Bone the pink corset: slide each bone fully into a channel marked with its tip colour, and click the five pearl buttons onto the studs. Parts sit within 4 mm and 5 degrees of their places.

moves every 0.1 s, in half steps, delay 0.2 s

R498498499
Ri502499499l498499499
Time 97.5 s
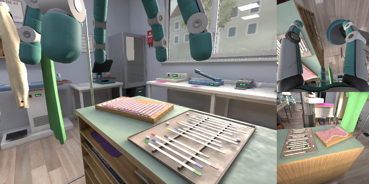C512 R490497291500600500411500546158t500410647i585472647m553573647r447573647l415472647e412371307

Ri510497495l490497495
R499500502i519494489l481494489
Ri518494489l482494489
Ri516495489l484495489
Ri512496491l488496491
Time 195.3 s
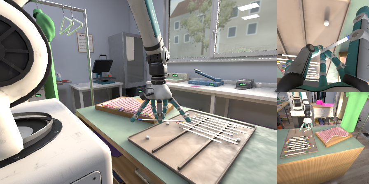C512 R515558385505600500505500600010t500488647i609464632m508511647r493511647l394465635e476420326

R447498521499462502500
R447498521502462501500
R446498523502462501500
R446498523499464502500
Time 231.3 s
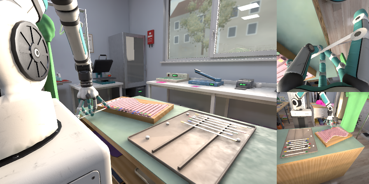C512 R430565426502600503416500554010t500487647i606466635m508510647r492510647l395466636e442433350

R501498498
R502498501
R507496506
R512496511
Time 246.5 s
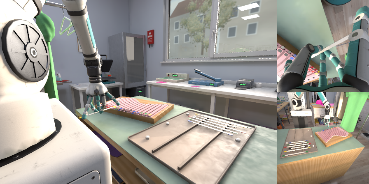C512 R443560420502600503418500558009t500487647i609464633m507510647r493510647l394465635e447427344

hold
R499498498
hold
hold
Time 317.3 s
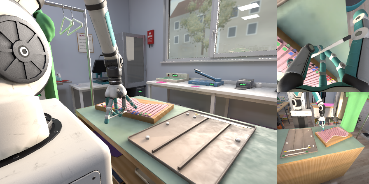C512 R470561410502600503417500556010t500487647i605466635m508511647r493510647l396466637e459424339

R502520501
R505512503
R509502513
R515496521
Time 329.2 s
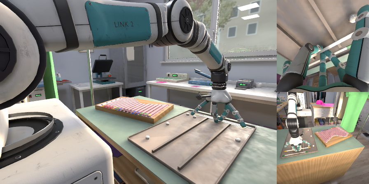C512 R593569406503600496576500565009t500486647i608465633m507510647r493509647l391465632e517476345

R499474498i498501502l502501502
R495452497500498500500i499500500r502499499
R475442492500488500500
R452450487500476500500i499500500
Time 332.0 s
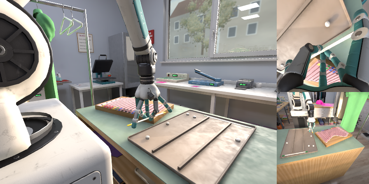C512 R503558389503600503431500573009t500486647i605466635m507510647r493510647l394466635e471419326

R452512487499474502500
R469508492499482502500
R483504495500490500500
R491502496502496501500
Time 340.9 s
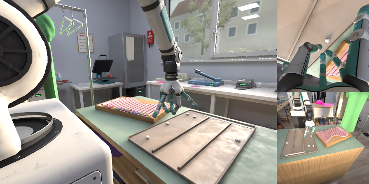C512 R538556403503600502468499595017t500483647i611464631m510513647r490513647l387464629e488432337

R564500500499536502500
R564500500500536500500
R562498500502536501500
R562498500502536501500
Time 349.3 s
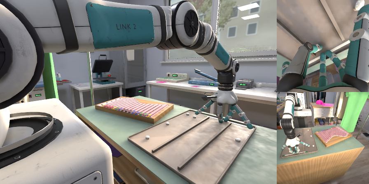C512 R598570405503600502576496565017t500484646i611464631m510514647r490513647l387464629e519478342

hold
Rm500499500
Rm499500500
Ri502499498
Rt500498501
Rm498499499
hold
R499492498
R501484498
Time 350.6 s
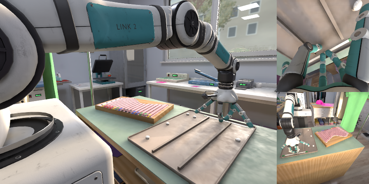C512 R599567407503600503576496565017t500483647i613463629m509513646r490513646l387464629e520482343

R505506503
R501510498
R499512496
R497514495
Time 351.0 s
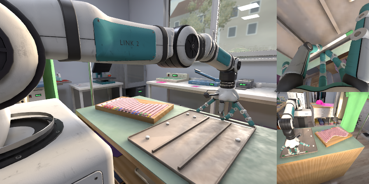C512 R602568409503600503576496565016t500484646i613463629m509513646r490513646l387464629e521492344

Rt500500501
R497504497m501501501r500501501
Rt500499501
R499504498
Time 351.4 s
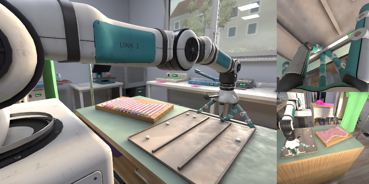C512 R602570409503600503576496565015t500485646i613463629m509512646r490513646l387464629e521493344

Rt500498501
hold
Rt500498501
hold
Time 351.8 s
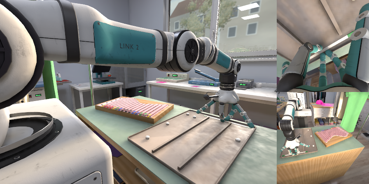C512 R602570409503600503576496565016t500485646i613463629m510513647r490513647l387464629e521494344

Rm500501500
Rt500497501
hold
R497506497t500497502
R495506495
R493506494
R492506492499500502500t500496502
R492504492
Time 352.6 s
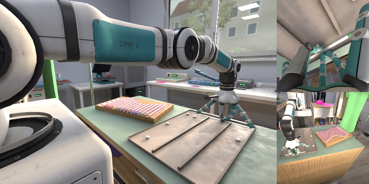C512 R602570408503600503576495565015t500486646i613463629m509513647r491513647l387464629e521491343

R490504491497502503500t500494503
R488504491
R488504489497500503500t500494502r500498499
R488504489
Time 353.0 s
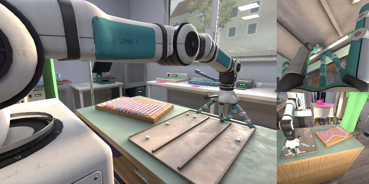C512 R601570408502600502577497564017t500485646i613463629m510514647r491515647l387464629e521489343

R490502489t500494502r500498499
R492502492m500499500
Rr500500501
hold
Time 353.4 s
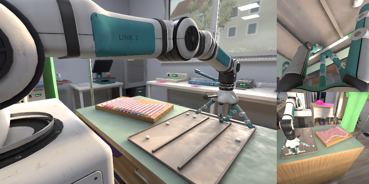C512 R599570407501600501576498564017t500483646i613463629m509514647r491513646l387464629e520486343

hold
Rt500496503
hold
Rt500497502r500500499
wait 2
R497498497
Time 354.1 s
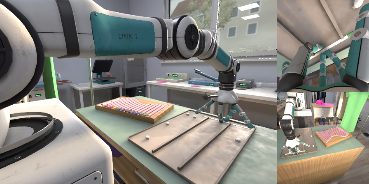C512 R599570406501600501576499564017t500483647i613463629m509513647r491513646l387464629e520486343

R499490498
R500476500
R499466504t500501499
R497466505t500503498
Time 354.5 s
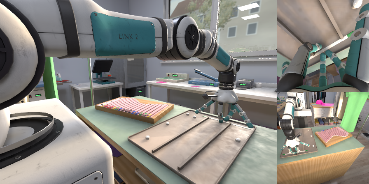C512 R599568407501600501576499564019t500480649i613463629m509513647r491513646l387464629e520485343

R497472503
R498482499502500499500t500502499
R497492497
R499496498500500500500
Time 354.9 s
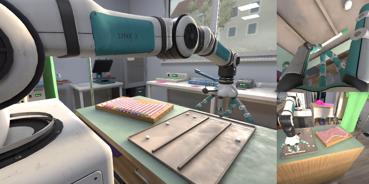C512 R599562408501600501576498564017t500483647i613463629m509513647r491513646l387464629e520484343

R499498498
hold
hold
Rr500500501
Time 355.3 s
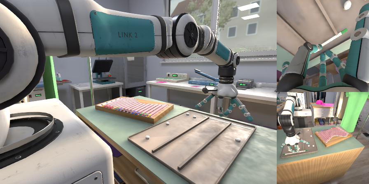C512 R599562408501600501576498564017t500484646i613463629m509513647r491513646l387464629e520484344

Rt500489504m506509504r494509504
Rt500466507m520528507r480528507
Rt500450505m532544504r468544504
Rt500441497m533545499r466546499
Rt500458494m526535494r474535494
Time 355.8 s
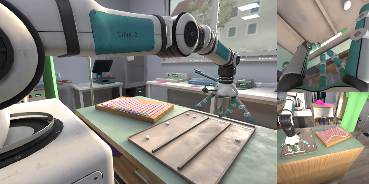C512 R599562408501600501576498564057t500462653i613463629m521529653r479529652l387464629e520484344

Rt500476493m515521493r485520493
Rt500492497
Rr497504498
Rm501501499r499501499
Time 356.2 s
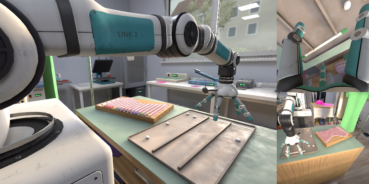C512 R599562408501600501576498564158t500411647i613463629m551570648r449570648l387464629e520484344

Rt500512500m498497500r502497500
Rt500513500m496494500r504494500
Rt500511499m495492500r506492500
Rt500507499m494492499r506492499
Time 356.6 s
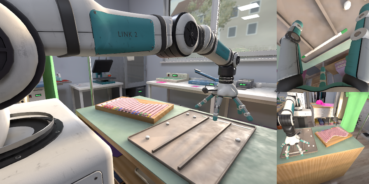C512 R599562408501600501576498564155t500417648i613463629m551570647r449570647l387464629e520484344

Rt500505500m494492500r506492500
Rt500505500m494492500r506492500
Rt500505500m494491500r506491500
Rt500505500m493491500r507491500
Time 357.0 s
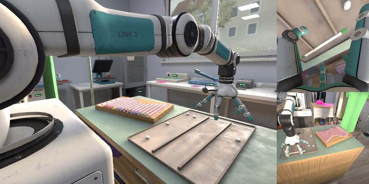C512 R599562408501600501576498564132t500427647i613463629m544560647r456560647l387464629e520484344

Rt500506500m493491500r507491500
Rt500507500m493491500r507491500
Rt500508500m493490500r507491500
Rt500508500m493490500r507490500
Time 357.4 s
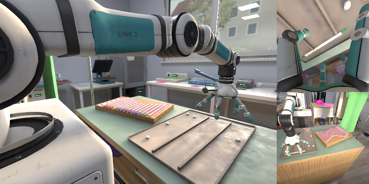C512 R599562408501600501576498564110t500434647i613463629m536549647r464549647l387464629e520484344

Rt500508500m493490500r507490500
Rt500508500m493490496r507490496
Rt500509500m493490492r507490492
Rt500510500m493491488r507491488
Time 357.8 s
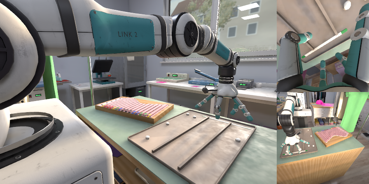C512 R599562408501600501576498564084t500444647i613463629m527538647r472538647l387464629e520484344

Rt500510497m494492489r506492489
Rt500511493m494492493r506492493
Rt500511490m494492498r506492498
Rt500511489m494491500r506491500
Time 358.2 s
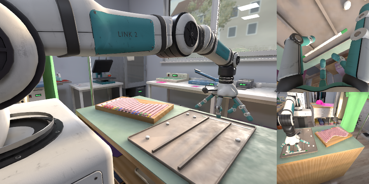C512 R599562408501600501576498564056t500456645i613463629m519526634r481526634l387464629e520484344

Rt500510492m497496500r503496500
Rt500509496m497495499r503495499
Rt500508499m497496500r503496500
Rt500506500m498497500r502497500
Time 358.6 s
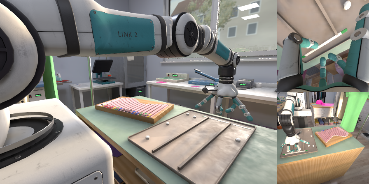C512 R599562408501600501576498564034t500470633i613463629m513518633r487518633l387464629e520484344

Rt500505500
Rt500506500
Rt500501499m499499499r501499499
Rt500501499i498501502m499498499l503501503
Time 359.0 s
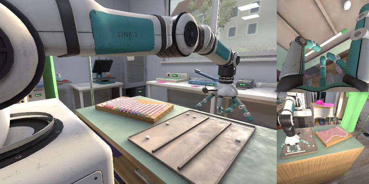C512 R599562408501600501576498564024t500478633i613463629m511515633r489515633l387464629e520484344

Rt500502500i499500500m500499500l500499500
Rl499500500
Ri501500499m500501500
hold
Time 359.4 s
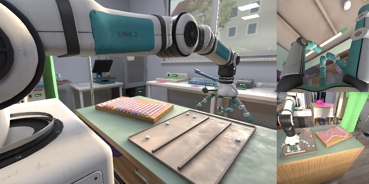C512 R599562408501600501576498564020t500481632i611464630m511514633r490514632l387463629e520484344

hold
R499518498l499499499
R499538498
R499546498
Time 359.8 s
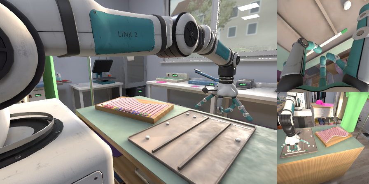C512 R599563408501600501576498564020t500482633i613464629m510515632r490514632l388464630e520485344

R499538498
R499530496
R499522496
R497514495
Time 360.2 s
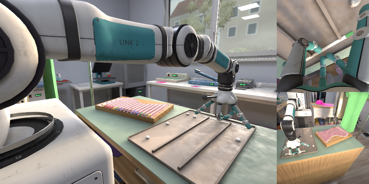C512 R599572408501600501576498564020t500482633i613464629m510515632r490514632l387463629e520491344

R497504497r500501501
hold
Rm501501501
Rm501501502
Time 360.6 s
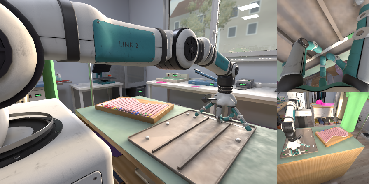C512 R600573408502600502576498564019t500482633i613464629m510514632r490513632l387463629e520492344

hold
Rr499502502
Rm501502502
Rr499503502
hold
Rt500502500m500500501r501500501
R495504495t500505500m498497501r503497501
Rt500505500r503497500
Rt500505500m497496500r503496500
Rt500505500m496496499r504496499
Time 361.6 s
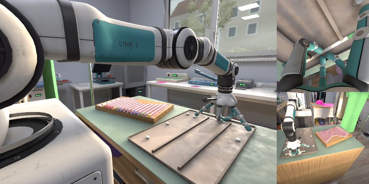C512 R600573408502600502576497564013t500486633i613464629m509512633r491512633l387463629e520491344

Rt500505500m496495499r503496500
Rt500500499m498498500r500500499
Rt500502498i498500502m499498498r501498498l501501501
R497502495t500502497i496501503l503501502
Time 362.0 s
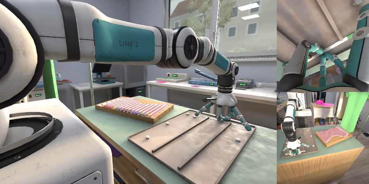C512 R599573408502600502576497564008t500489634i613464629m507510634r493510634l387463629e520491344

R497500495i495501504m500499498l503501503
R499496498500500500500l504501504
R499492498i497501502m500499499r500499499l504501504
R499488498i498501502l502501502
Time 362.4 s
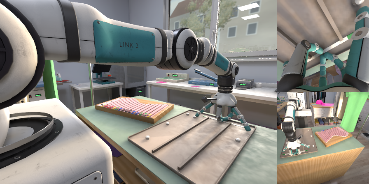C512 R600573409502600502576498564008t500488633i608465633m507510633r493510633l390464632e520492344

R497484495
R497480495
R497478495
R497478495
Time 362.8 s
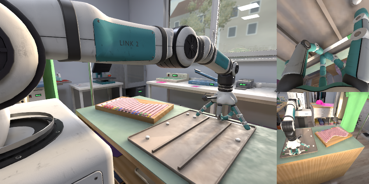C512 R600570409502600502576498564009t500488633i606465635m507510633r493510633l392465634e520490344

R497478495
R497486497
hold
hold
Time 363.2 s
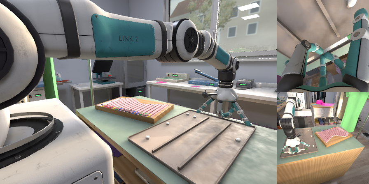C512 R600567408502600502576498564009t500488633i606465635m507510633r493510633l392465634e520487344

hold
hold
R486496490
R470496482
R453494473500500500500
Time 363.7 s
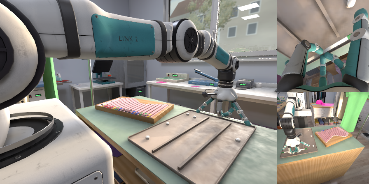C512 R599567408502600501576498564009t500488633i606466635m507510633r493510633l392465634e520484344

R445496467499500502500
R441496466
R440498468498500501500
R451502473497500503500
